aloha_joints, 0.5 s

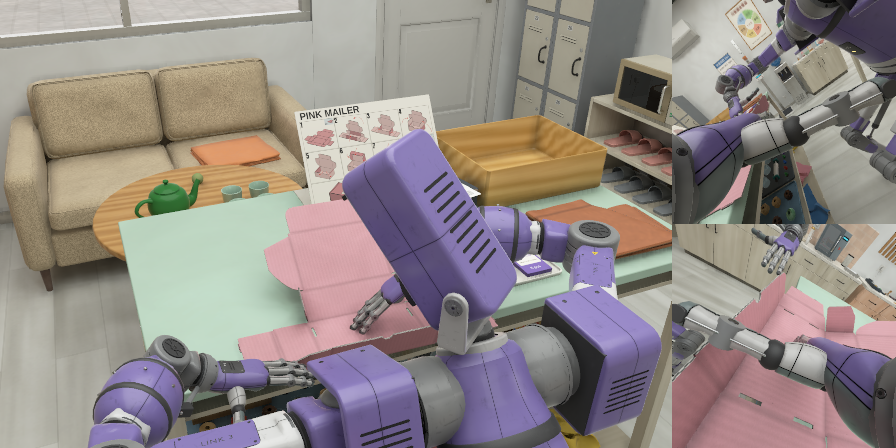R joints 128 48 -90 106 106 -65 -24, 487 -95 823, -10 -13 -99, 16 98 -14, 96, tips 122 1 31, 27 141 99, 5 156 98, -17 144 98. L joints 105 94 -78 119 141 -64 -83, 359 255 823, 1 -29 -96, -1 96 -29, 96, tips 122 -1 31, 27 -142 99, 5 -151 104, -17 -142 100. Torso joints 255. Base. Camera -485 450 1679, 81 -32 -48, -37 -93 -1
[1.834, 1.646, -1.365, 2.074, 2.464, -1.111, -1.443, 1.00, 0.122, -0.001, 0.031, 0.027, -0.142, 0.099, 0.005, -0.151, 0.104, -0.017, -0.142, 0.100, 2.227, 0.830, -1.575, 1.842, 1.853, -1.139, -0.427, 1.00, 0.122, 0.001, 0.031, 0.027, 0.141, 0.099, 0.005, 0.156, 0.098, -0.017, 0.144, 0.098, 0.255, 0.000, 0.000, 0.000]

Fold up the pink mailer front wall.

[1.907, 1.449, -1.335, 1.961, 2.307, -1.190, -1.270, 1.00, 0.122, -0.001, 0.031, 0.027, -0.142, 0.099, 0.005, -0.151, 0.104, -0.017, -0.142, 0.100, 2.238, 0.772, -1.617, 1.805, 1.831, -1.207, -0.394, 1.00, 0.122, 0.001, 0.032, 0.027, 0.141, 0.099, 0.000, 0.145, 0.110, -0.016, 0.133, 0.108, 0.255, 0.000, 0.000, 0.000]
